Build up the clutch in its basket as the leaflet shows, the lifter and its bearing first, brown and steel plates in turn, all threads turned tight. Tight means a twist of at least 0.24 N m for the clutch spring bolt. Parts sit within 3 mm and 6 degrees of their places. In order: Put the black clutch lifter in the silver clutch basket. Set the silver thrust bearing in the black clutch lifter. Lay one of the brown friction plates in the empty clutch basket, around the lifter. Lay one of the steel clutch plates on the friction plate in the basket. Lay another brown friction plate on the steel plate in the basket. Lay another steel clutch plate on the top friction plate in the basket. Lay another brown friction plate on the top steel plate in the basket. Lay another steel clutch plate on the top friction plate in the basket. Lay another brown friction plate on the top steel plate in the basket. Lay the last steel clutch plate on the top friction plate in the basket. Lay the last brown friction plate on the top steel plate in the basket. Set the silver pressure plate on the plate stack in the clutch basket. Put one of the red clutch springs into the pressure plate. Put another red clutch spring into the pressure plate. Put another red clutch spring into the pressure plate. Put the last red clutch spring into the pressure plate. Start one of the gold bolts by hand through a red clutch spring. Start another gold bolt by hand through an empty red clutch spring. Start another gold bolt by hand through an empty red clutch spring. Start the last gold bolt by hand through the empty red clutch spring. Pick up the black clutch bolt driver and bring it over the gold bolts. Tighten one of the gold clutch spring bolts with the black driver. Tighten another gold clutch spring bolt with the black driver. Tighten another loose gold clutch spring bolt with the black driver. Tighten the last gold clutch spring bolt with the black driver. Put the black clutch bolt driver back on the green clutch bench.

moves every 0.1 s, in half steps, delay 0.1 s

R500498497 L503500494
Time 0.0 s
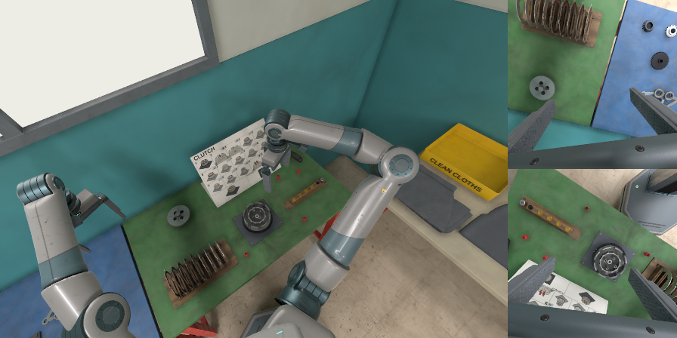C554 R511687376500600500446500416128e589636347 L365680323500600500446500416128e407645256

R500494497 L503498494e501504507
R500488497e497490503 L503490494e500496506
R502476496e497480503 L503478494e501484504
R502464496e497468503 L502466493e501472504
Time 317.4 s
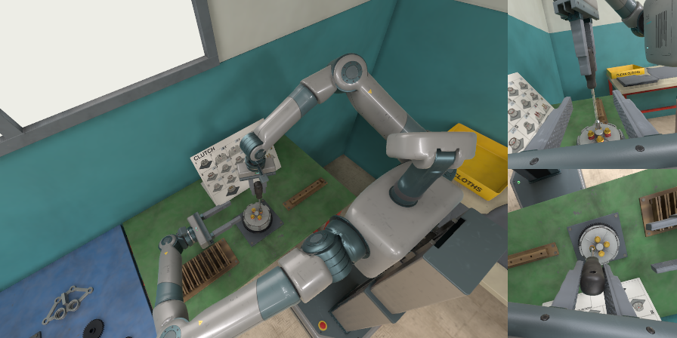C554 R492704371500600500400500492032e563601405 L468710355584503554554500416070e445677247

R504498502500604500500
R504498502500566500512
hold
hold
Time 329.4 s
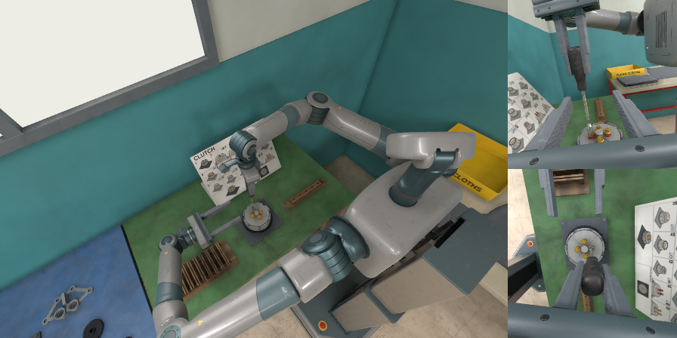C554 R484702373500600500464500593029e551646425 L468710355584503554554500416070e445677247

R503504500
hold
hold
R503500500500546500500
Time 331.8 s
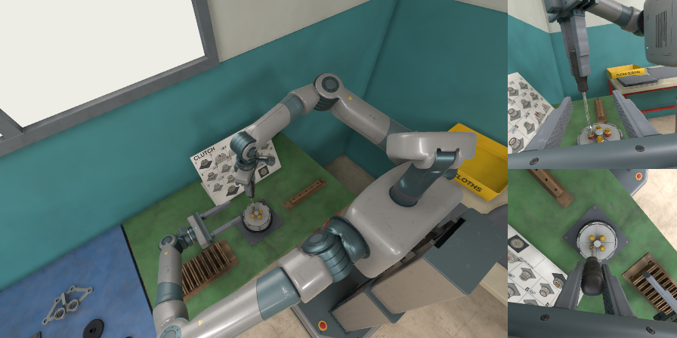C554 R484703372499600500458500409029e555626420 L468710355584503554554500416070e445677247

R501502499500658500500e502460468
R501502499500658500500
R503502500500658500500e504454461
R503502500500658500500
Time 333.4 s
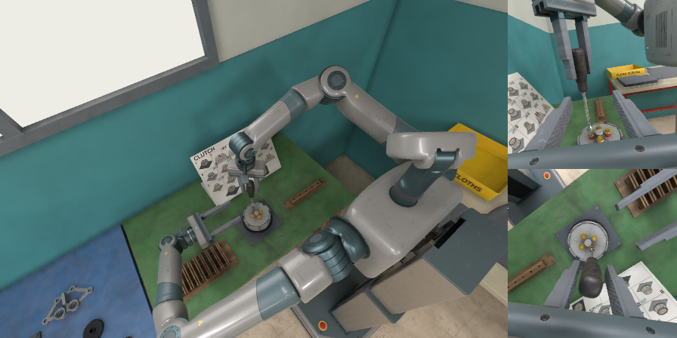C554 R484704373500600500400500503044e557614412 L468710355584503554554500416070e445677247

R504498499500340500500e488554528
R504498499500338500500
R503498500500338500500e487550521
R503498500500338500500
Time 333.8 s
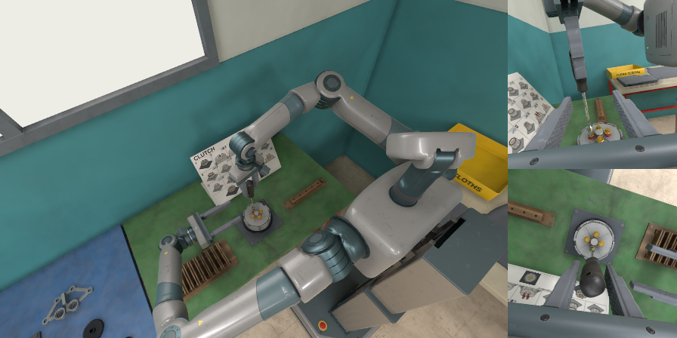C554 R484703372500600500434500425044e556622418 L468710355584503554554500416070e445677247

R503498500501340501500
R504498499501340501500e488542511
R503498500501340501500
R504498502501340499500
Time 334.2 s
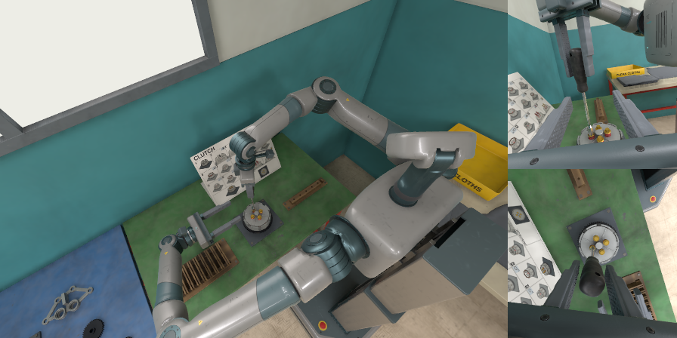C554 R484703373500600500516500401044e554630421 L468710355584503554554500416070e445677247

R503498500501342499500e487540504
R504498499501344499500
R504498499500346500500e491530503
R504496499500346500500
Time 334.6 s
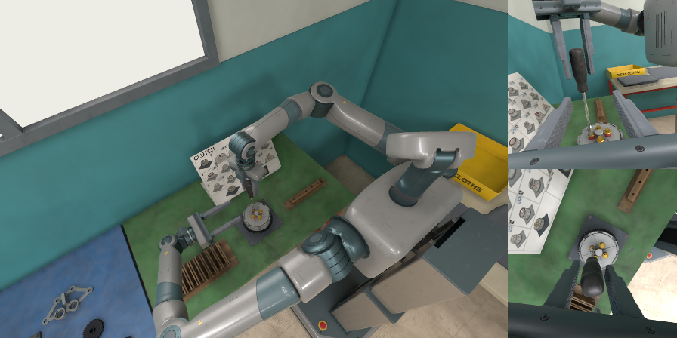C554 R484703373500600500586500448044e553636423 L468710355584503554554500416070e445677247

R506498500500346500500
R503498500501346501500e493526501
R503498500500346500500
R503498500500346500500
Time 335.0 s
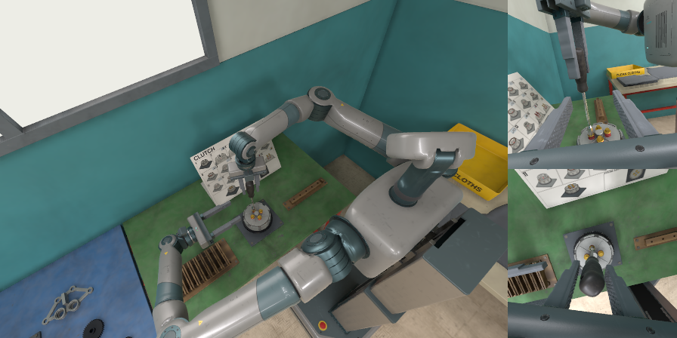C554 R484703373500600500595500530044e552640424 L468710355584503554554500416070e445677247

R504498499500346500500e492528500
R503498500500346500500
R503498500500346500500
R503498500500346500500e494518497
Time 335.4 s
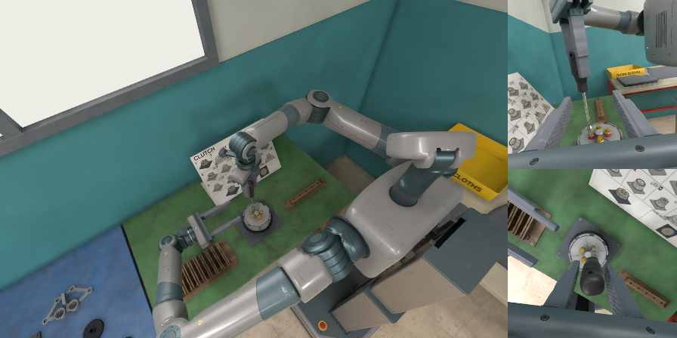C554 R484703373500600500541500591044e551644424 L468710355584503554554500416070e445677247

R504498499500346500500
R504496499500364500500
R504496499500408500500
R503498500500452500460
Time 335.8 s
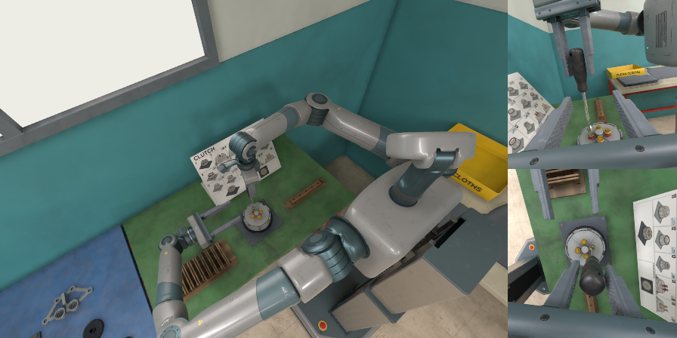C554 R484703373500600500463500593044e551647424 L468710355584503554554500416070e445677247

R503498500500482500460
R504498499500496500460
R504498499500500500490
R504498499500500500490
R504498499500500500490
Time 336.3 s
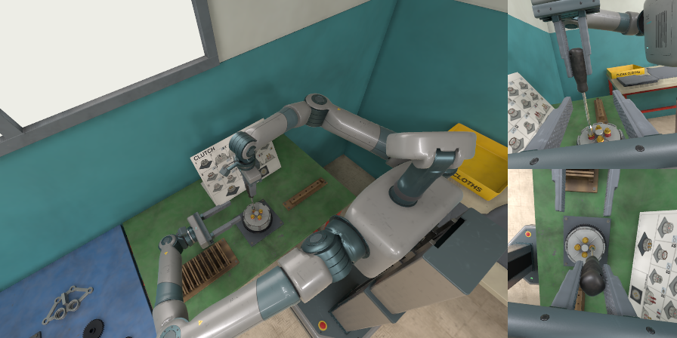C554 R484703373500600500451500587033e551648424 L468710355584503554554500416070e445677247

hold
hold
R503498500
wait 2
R504498499499546501500e504464496
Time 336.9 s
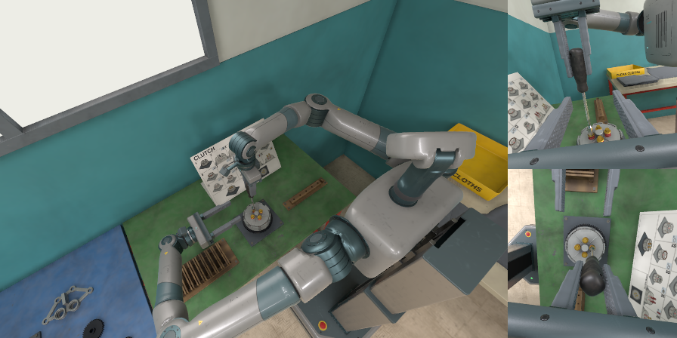C554 R484703373500600500451500587033e551648424 L468710355584503554554500416070e445677247

R504498499500594503500
R504498499500634503500e507450493
R503498500500648500500
R501498499500652500500e502472490
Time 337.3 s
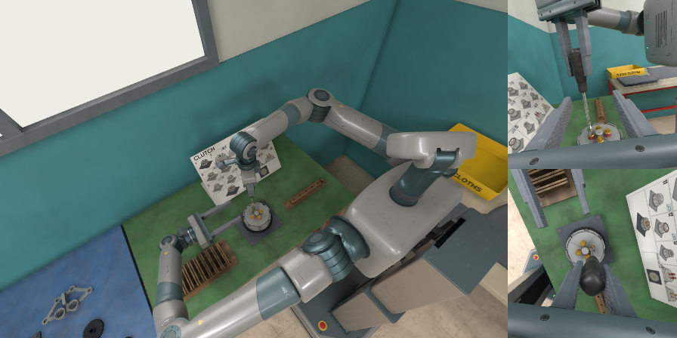C554 R484703373500600500497500600033e552643424 L468710355584503554554500416070e445677247

R503498500500654500500
R503498500501650501500e502472490
R503498500501646501500
R503498500501644501500
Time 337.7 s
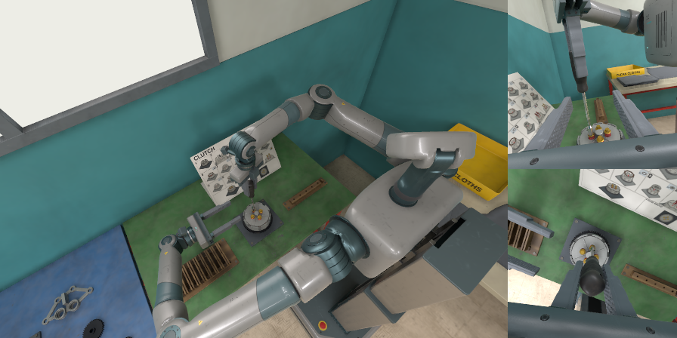C554 R484703373500600500572500570033e553638424 L468710355584503554554500416070e445677247

R503498500501648501500
R503498500501652501500
R503498500500656500500
R503498500500658500500e503468486
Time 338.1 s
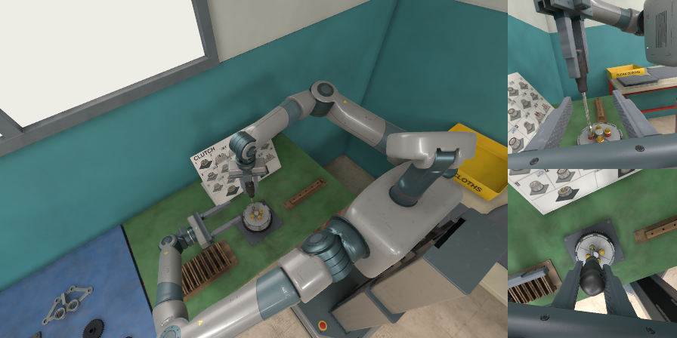C554 R484703373500600500600500496033e553635423 L468710355584503554554500416070e445677247

R504498502500660500500
R503498500500662500500e505458479
R504498499501662499500
R504498499501662499500e504456472
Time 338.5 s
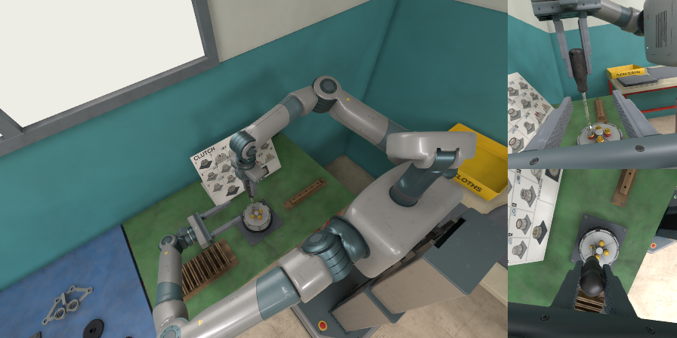C554 R484703373499600499561500421033e555629421 L468710355584503554554500416070e445677247

R504498499501662499500
R506498500500662500500e504454469
R506498500500662500500
R506498500500662500500e504452461
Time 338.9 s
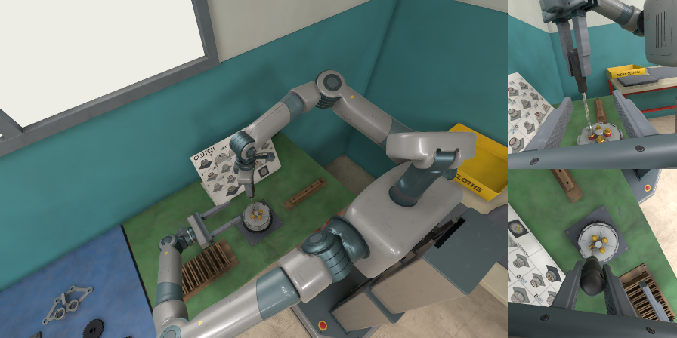C554 R484703373499600500477500403033e556622418 L468710355584503554554500416070e445677247

R504498499500662500500
R504498499499662499500e502452452
R504498499499662499500
R504498499499658499500
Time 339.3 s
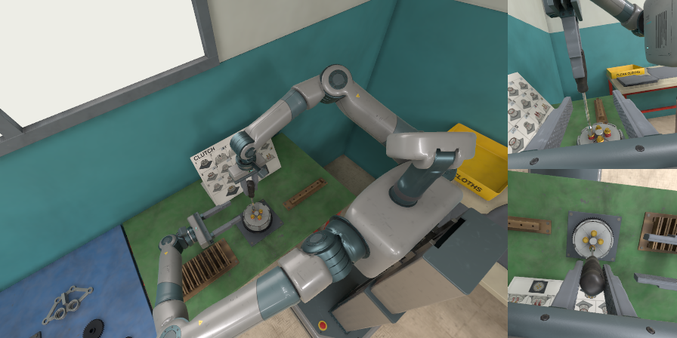C554 R484703373499600500410499457033e557613412 L468710355584503554554500416070e445677247

R504498499500650500500e498476466
R504498499500638500500e495488477
R503498500500600500500
R503498500500558500511
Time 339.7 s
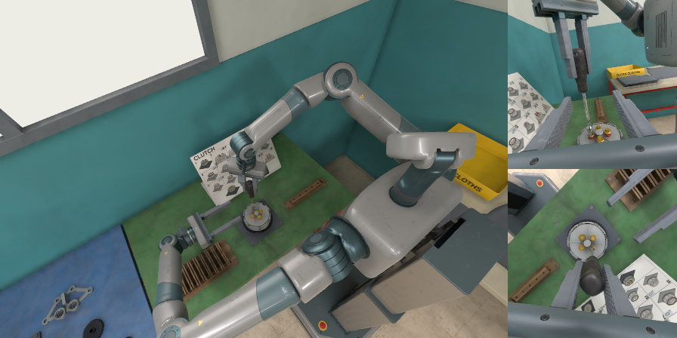C554 R484703373499600500407499535033e558608406 L468710355584503554554500416070e445677247

hold
R503498500500508500500
hold
R503498500500494500500
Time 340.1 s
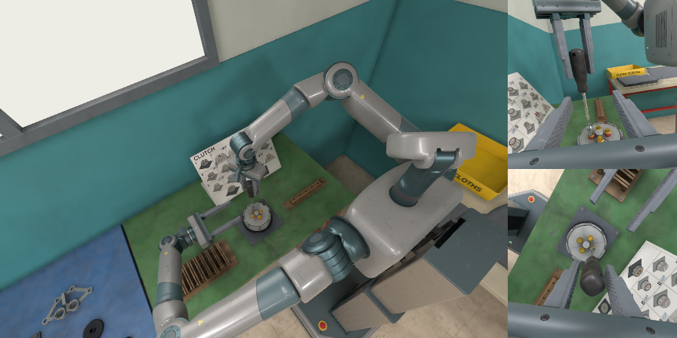C554 R484703373500600500414500551044e558607405 L468710355584503554554500416070e445677247

R503498500500456500500
R503498500500406500500
R503498500500368500500e489552544
R504498502500348500500
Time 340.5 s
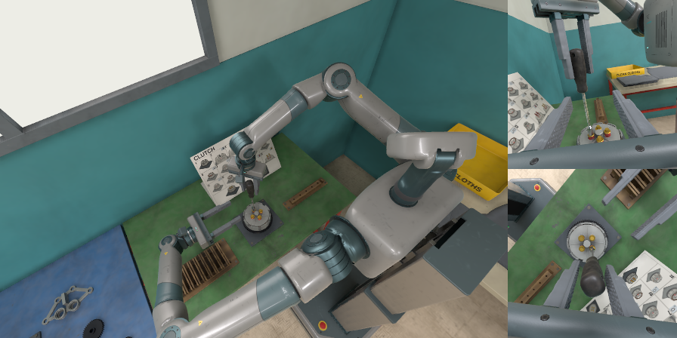C554 R484703373500600500403500525044e558609408 L468710355584503554554500416070e445677247

R504498499500342500500e488554536
R504498499500338500500
R504498499500338500500e485552528
R504498499500338500500
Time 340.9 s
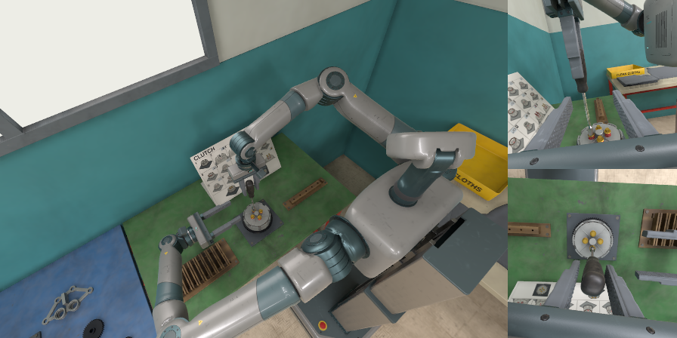C554 R484703373500600500418500443044e557617415 L468710355584503554554500416070e445677247

R503498500500340500500
R503498500500340500500e487552518
R503498500501338501500
R503498500501338501500e488542511
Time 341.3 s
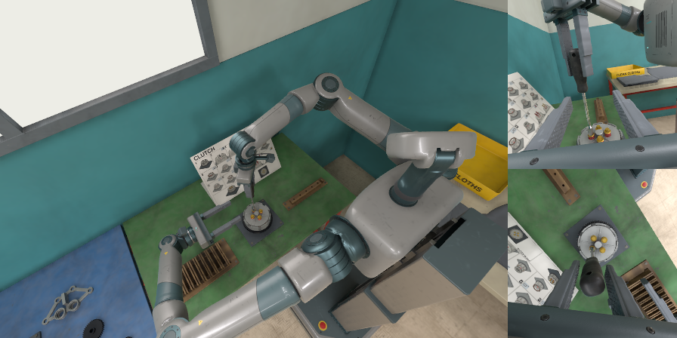C554 R484703373500600500492500400044e555626420 L468710355584503554554500416070e445677247

R504498499503338500500
R503498500503340500500
R504500499501340499500e489540505
R503500500500342500500
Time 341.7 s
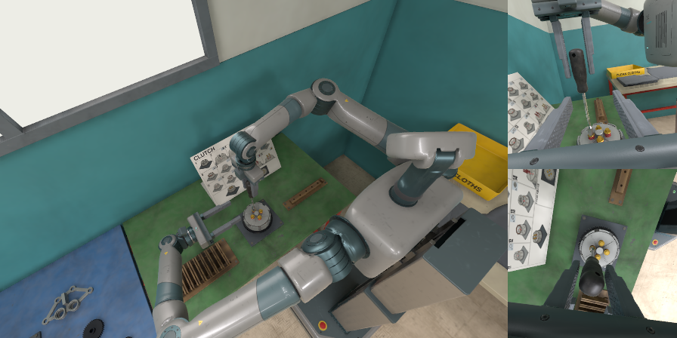C554 R484703373500600500572500431044e554632422 L468710355584503554554500416070e445677247

R503498500500344500500
R503498500500346500500e491532503
R503498500500346500500
R503498497500346500500
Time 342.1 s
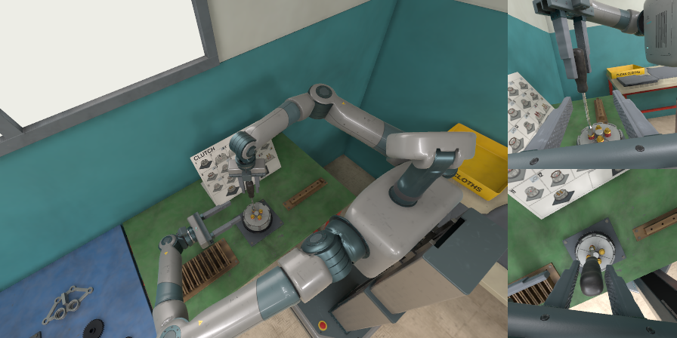C554 R484703373500600500600500509044e553638424 L468710355584503554554500416070e445677247

R504498499500346500500e492528500
R504498499501346501500
R503498500501346501500
R503498500500346500500e493522498
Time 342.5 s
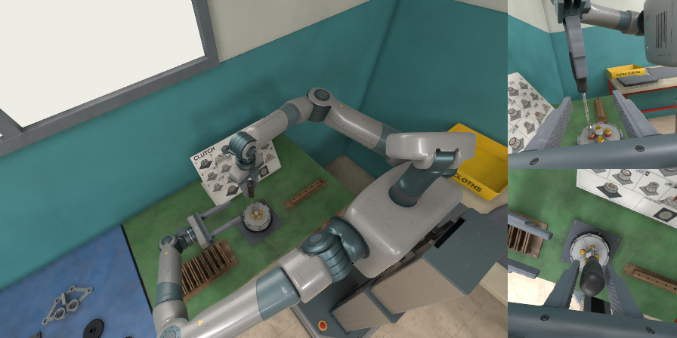C554 R484703373500600500559500581044e552642424 L468710355584503554554500416070e445677247

R503498500500346500500
R503498500500348500500
R504498499500364500500
R504498499500408500500
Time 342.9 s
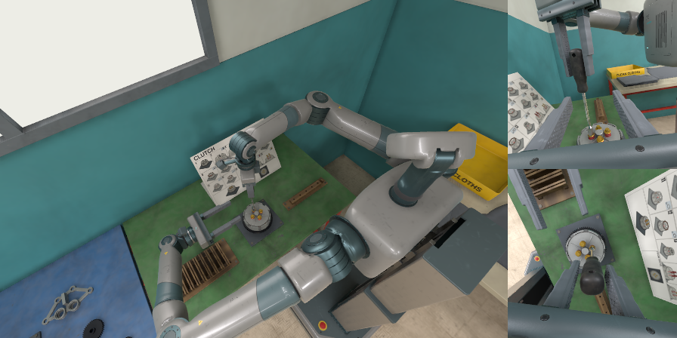C554 R484703373500600500480500598044e551646425 L468710355584503554554500416070e445677247

R504498499500450500460
R503498500500482500460
R503498500500496500490e499496496
R503498500501500501490
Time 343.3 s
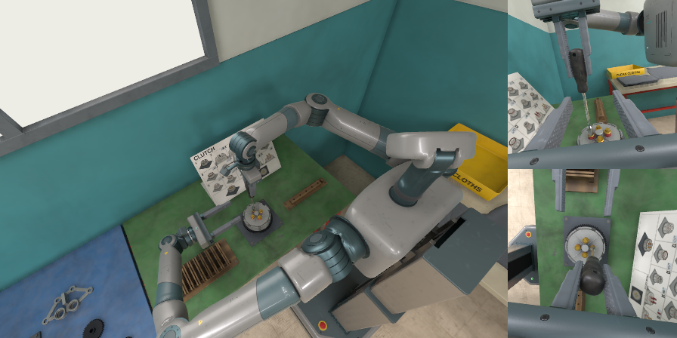C554 R484703373500600500451500587033e551648425 L468710355584503554554500416070e445677247

R503498500501500501490
hold
hold
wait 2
R503498500501548501500e502468493
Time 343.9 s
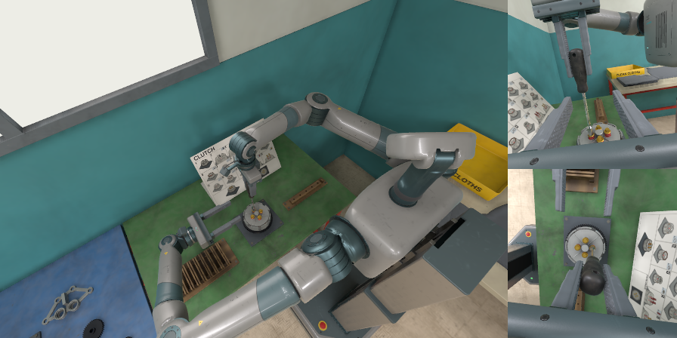C554 R484703373500600500451500587033e551647424 L468710355584503554554500416070e445677247

R503498500501594501500e507454493
R503498500501634501500
R503498500501648501500e505462490
R503498500501652501500
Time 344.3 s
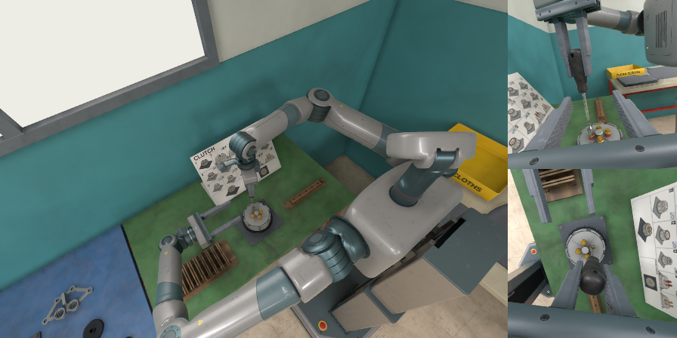C554 R484703373500600500486500599033e552642424 L468710355584503554554500416070e445677247

R503498500501654501500e505466490
R503498500501650501500
R503498500501646501500e500484492
R503498500500646500500
